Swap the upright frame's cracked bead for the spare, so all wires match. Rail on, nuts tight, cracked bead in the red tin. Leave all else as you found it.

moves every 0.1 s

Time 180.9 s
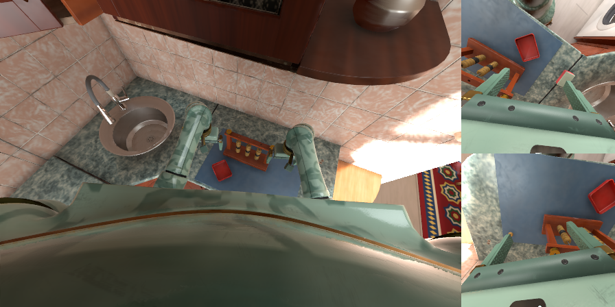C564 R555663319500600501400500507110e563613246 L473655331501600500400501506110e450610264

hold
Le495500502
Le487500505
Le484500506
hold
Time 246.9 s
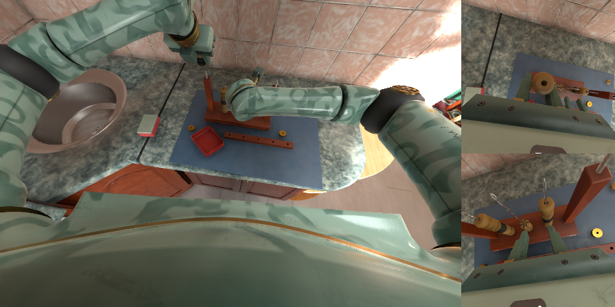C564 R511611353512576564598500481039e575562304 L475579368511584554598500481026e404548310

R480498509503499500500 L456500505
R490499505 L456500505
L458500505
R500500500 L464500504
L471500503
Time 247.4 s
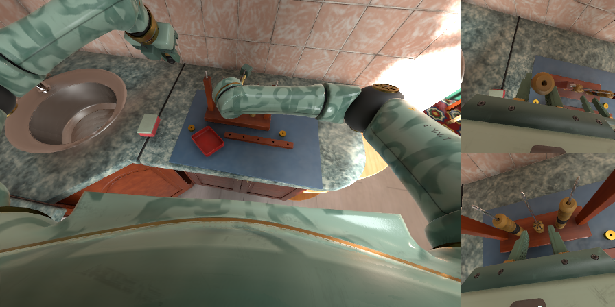C564 R505610355512574566598500482039e570562305 L454579371511584553598500481026e389548300

L481500502
L489500501
L495499500
L498499500
L500499500
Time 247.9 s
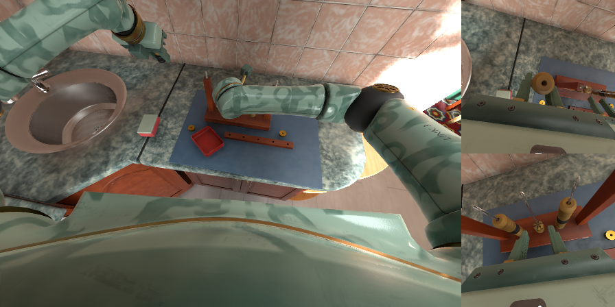C564 R505610355512574566598500482039e570562305 L446579372510584553598500481026e386548297

hold
hold
hold
R500502502500500500496
R501506505
R501511508
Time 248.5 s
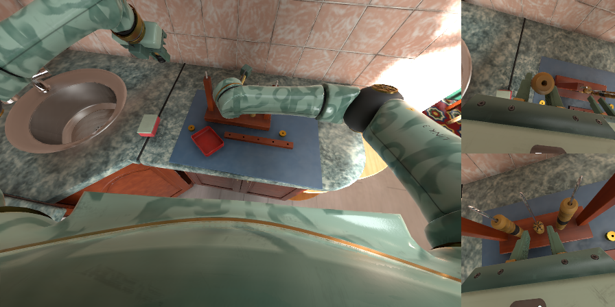C564 R506612357512574566598500482035e569563305 L446579372510584553598500481026e386548297

R501514511
R501514512
R501513511
R502510509
R502507507
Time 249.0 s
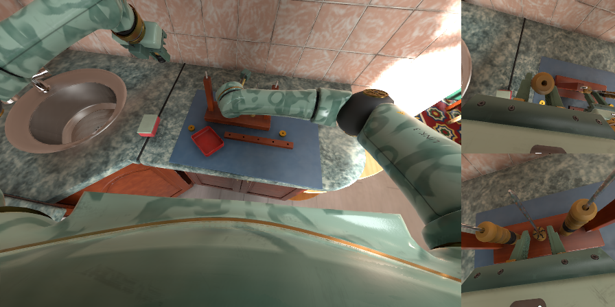C564 R506619363512574566598500482035e567565304 L446579372510584553598500481026e386548297

R501505504
R500503503500501500500
R500501501
hold
R500499499500500500486
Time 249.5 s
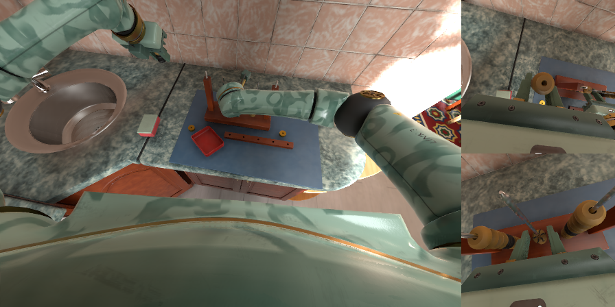C564 R506621364513574566598500481035e566566304 L446579372510584553598500481026e386548297

hold
hold
R500499500
R500499500501500501494
hold
R500500499500500500500
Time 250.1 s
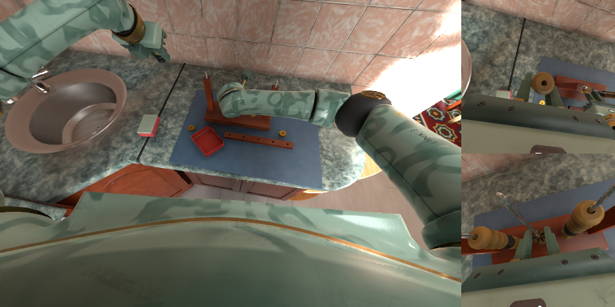C564 R506621364512574566598501481025e567566304 L446579372510584553598500481026e386548297

hold
hold
R500496500
R500493500
R500487500
